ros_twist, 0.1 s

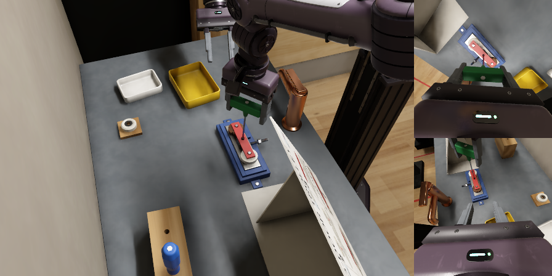R 405 -25 167, 12 74 -66, 99 -16 0, 45. L 395 165 155, 0 0 -100, 69 -72 0, 76. Base. Camera 612 704 774, -14 -61 -78, -97 24 -2

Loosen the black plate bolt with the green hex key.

right_twist: {linear: {x: 0.000, y: 0.000, z: 0.000}, angular: {x: 0.00, y: 0.00, z: 0.00}}
right_gripper: {position: 0.045}
left_twist: {linear: {x: 0.000, y: -0.005, z: 0.000}, angular: {x: 0.00, y: 0.02, z: 2.07}}
left_gripper: {position: 0.066}
cmd_vel: {linear: {x: 0.000, y: 0.000}, angular: {z: 0.00}}
